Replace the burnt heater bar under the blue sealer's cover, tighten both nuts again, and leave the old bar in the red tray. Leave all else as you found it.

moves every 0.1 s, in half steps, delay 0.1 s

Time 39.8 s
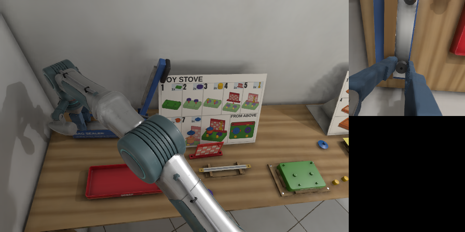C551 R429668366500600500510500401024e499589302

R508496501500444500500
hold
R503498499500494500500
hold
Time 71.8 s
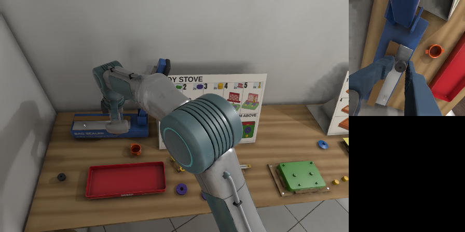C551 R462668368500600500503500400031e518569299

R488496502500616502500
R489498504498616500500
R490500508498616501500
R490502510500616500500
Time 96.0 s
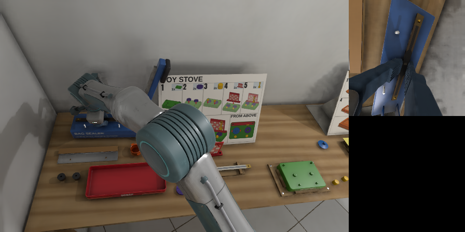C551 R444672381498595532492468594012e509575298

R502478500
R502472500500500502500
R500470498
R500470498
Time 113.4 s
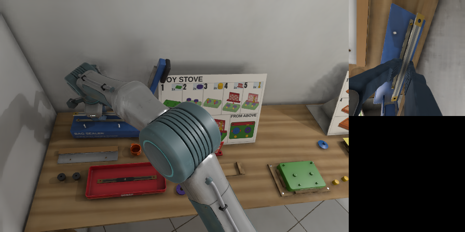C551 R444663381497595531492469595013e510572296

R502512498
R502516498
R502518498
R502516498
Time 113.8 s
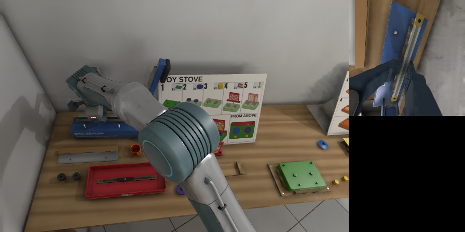C551 R444667381497595531491469595013e510573297

R502514498
R502514498
R502512500500500498500
R502508500
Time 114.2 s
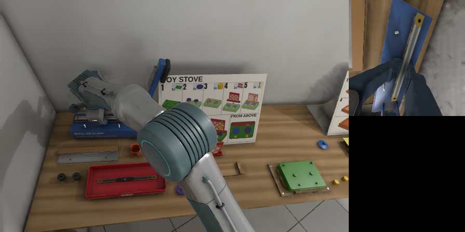C551 R445670381497595531491469595013e509575298

R500506498
R502504498
R502502498
hold
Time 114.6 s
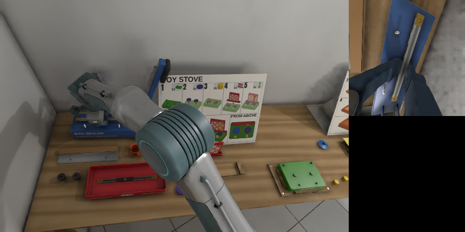C551 R444672381498595531491469595013e508575298

hold
R502502498500500500510
R502502498500500500504
hold
R502502498
R500496500
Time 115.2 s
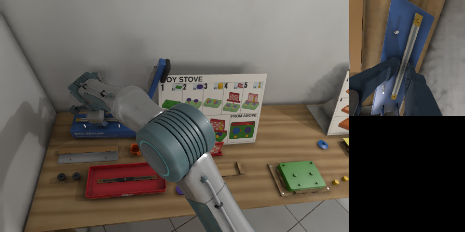C551 R445671381498595531491469595016e508575298

R500488502
R500476498
R501462492
R498450480500500500512
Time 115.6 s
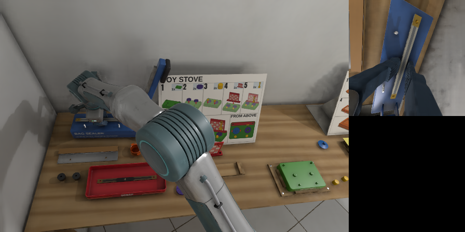C551 R444669381498595531491469595017e509574297

R491446463
R485452440
R479468420
R476494413500498500500
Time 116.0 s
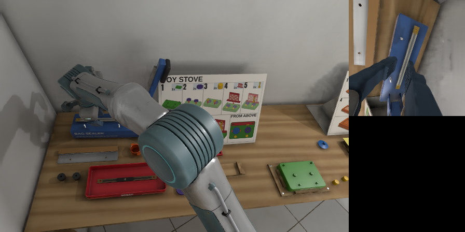C551 R442659372498595531491469595029e511567289

R473526417
R476550435498498502500
R480562456
R487556474498498500500
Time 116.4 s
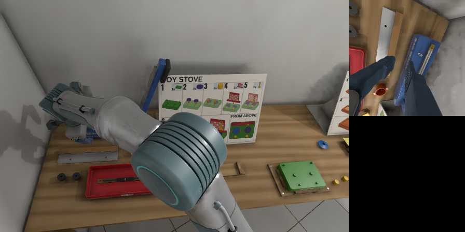C551 R436666357497595531490469594029e507566284

R491540487
R496520496500498502500
R500506500
hold
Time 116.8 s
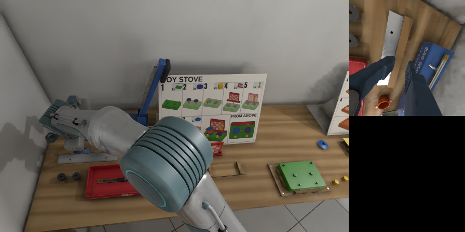C551 R434674354497595531489469594029e505568285

hold
hold
R502500500
R502506500
R502514498
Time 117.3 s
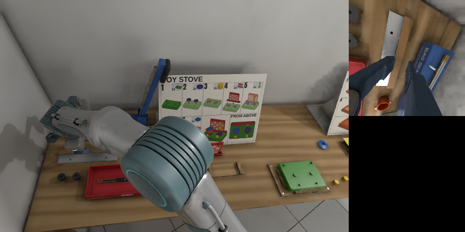C551 R434674354496595531489469594029e505569285

R502522498
R502528498
R502530498
R502524498
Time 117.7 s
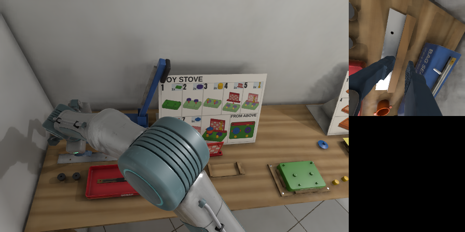C551 R434679354496595531489469594029e503571286

R504518498
R504510496
hold
R502498498
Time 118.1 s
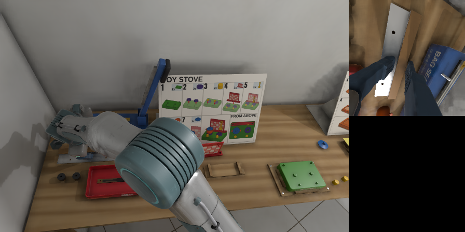C551 R434683354496595531489469594029e503572286

hold
R502498500500500500488
hold
hold
hold
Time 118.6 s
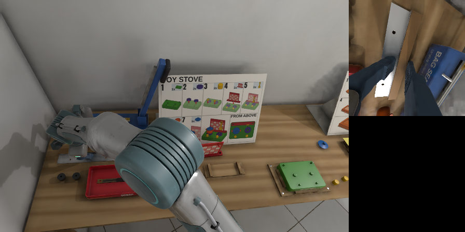C551 R434683354496595531489469594021e503572286

hold
R502496498500500500493
R502496498500500500504
R502494498
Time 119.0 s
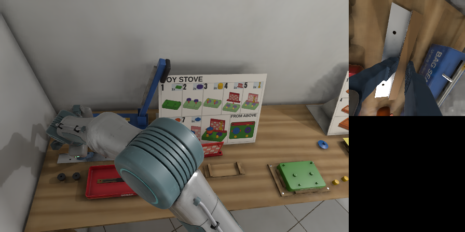C551 R434683354496595531489469594021e503572286

R502488500
R502482500
R502476498
R502470498
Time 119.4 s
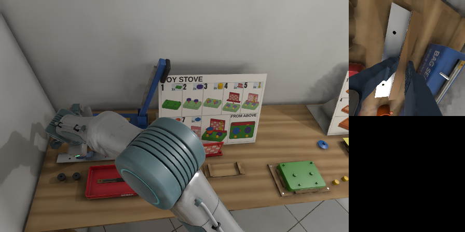C551 R434681354496595531489469594021e503571286

R502464498
R502466498
R502472498
R502480500
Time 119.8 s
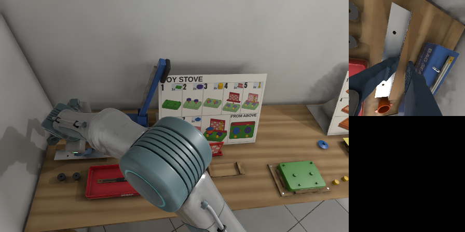C551 R434675354496595531489469594021e505568284

R502486500
hold
hold
hold
R504484502498500500500
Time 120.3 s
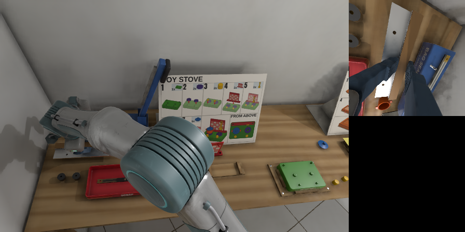C551 R434673354496595531489469594021e505568284

R507468509
R513446524496500500500
R521432541496502500500
R528428566496504500500
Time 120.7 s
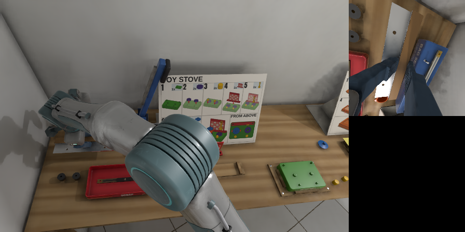C551 R436664358497596529489471595021e508567286

R531438584
R533460590500502500500
R530480584504502500500
R522492563506502501500
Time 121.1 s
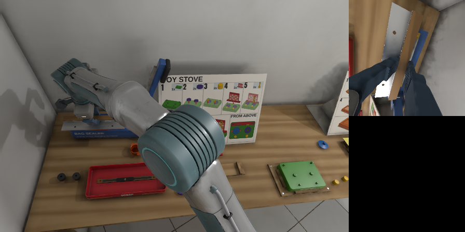C551 R443655376498596528491472596021e511570294

R514498540506502501500
R506498517
R504498504
R502498498502500500500
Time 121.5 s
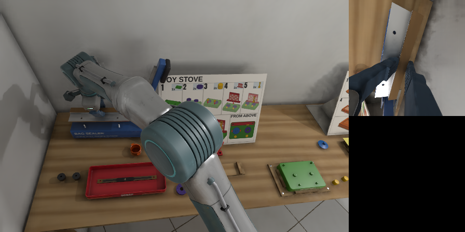C551 R444656382498595530492470595021e511572296

R502498498
hold
hold
R502498498
R502502498
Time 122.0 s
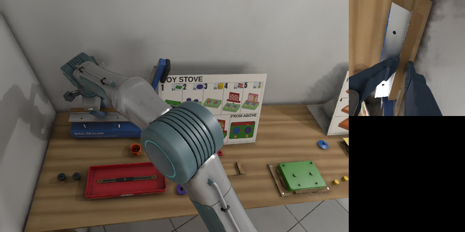C551 R444656382498595531492469595021e511571296

R502508498
R502512498500500502500
R502516498
R502518498
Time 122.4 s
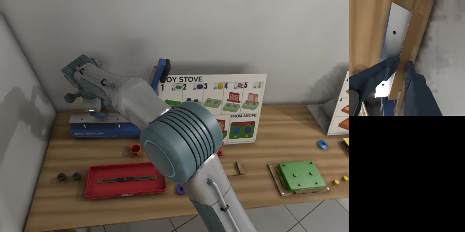C551 R444658382497595531492469595021e511572296

R502520498
R502518500500500502500
R502516498
R502514498
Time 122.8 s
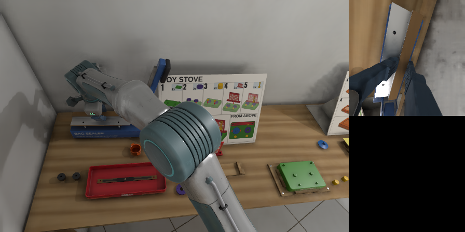C551 R444663382496595531492469595021e510573297

R502516498
R502516498
R502516498
R502512498
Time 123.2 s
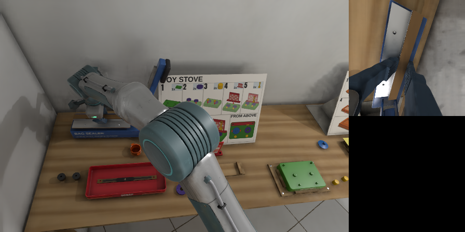C551 R444667382496595531492469595021e510574298

R502508498
R502504498
hold
hold
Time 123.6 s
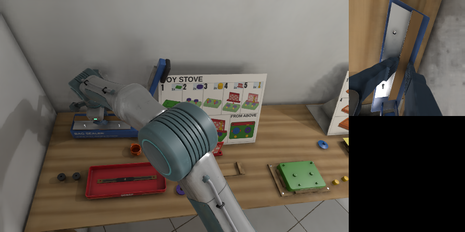C551 R444669382497595531492469595021e509574298

hold
R502500498500500500510
R502500498500500500508
hold
hold
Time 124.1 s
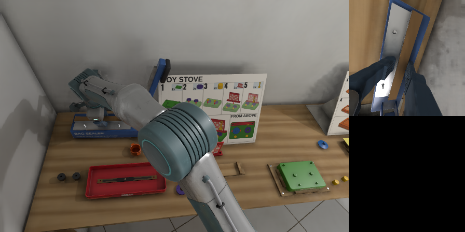C551 R445669382497595531492469595029e509574298

R500500500
hold
R500494502
R502486504
R502476502502498502500
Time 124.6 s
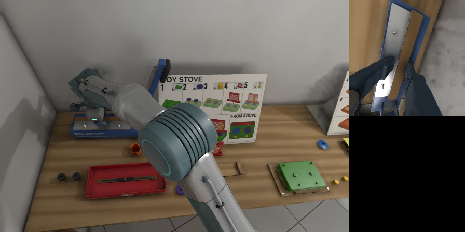C551 R444669382497595531492469595029e509574298

R500464496502494504500
R497458488505486507505
R495456475511474509500
R493462461519458511500
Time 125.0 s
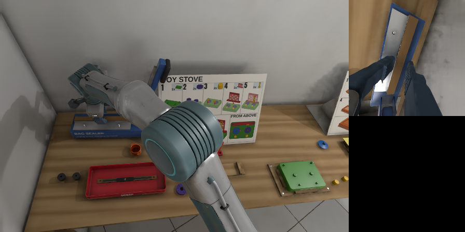C551 R444662381491594533486466593030e513568294

R490468447526444511500
R487476436531434507500
R486480429537428500500
R485486422539426493500
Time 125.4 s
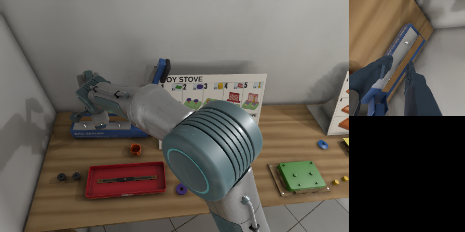C551 R441656369470585542453448571034e523556282

R482494415539424482500
R481502412538422474500
R481508410539420466500
R482512410538420461500
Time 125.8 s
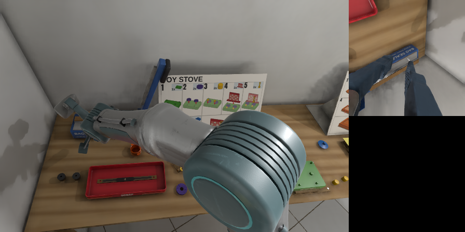C551 R437656352457578545418445517034e526551273

R480516412534420459500
R482520418531422456500
R486520426527422455500
R488520434522424456500
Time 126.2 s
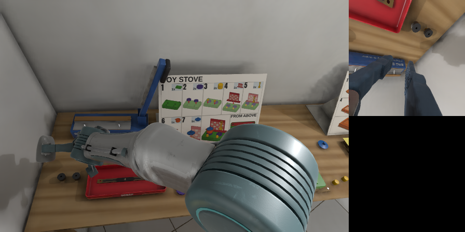C551 R433660335457581540414476455034e525550267

R491518446515426456500
R492514455509428455500
R499512465502430453500
R501510470496430453500
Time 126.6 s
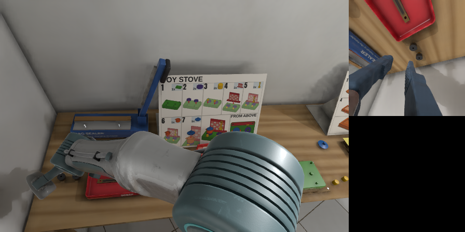C551 R431663324467590528446506416034e520552268

R503506479491430455500
R504506486486434458500
R506512491484440462500
R507520493485452471500
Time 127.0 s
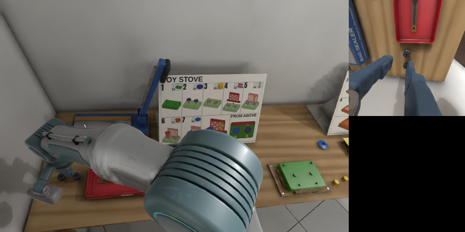C551 R431665320488599509495509400034e511559273

R506526496488466480500
R506528499491480489500
R504526499
R504518501500498498500
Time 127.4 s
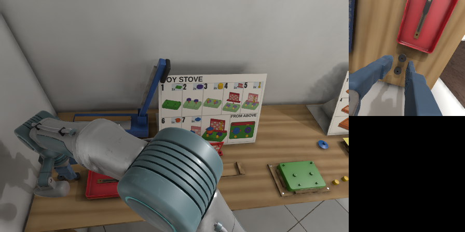C551 R432671319500600500518500402034e506564277

hold
hold
hold
hold
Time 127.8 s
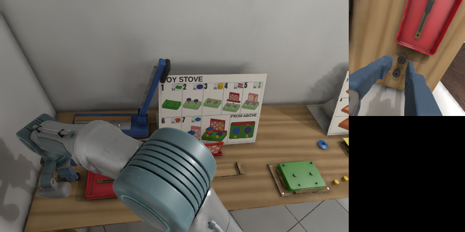C551 R432673319500600500518500402034e505565277

R502500498500502500500
R502506498
R502512500500504502500
R502518500500506502500
R502524500500506500500
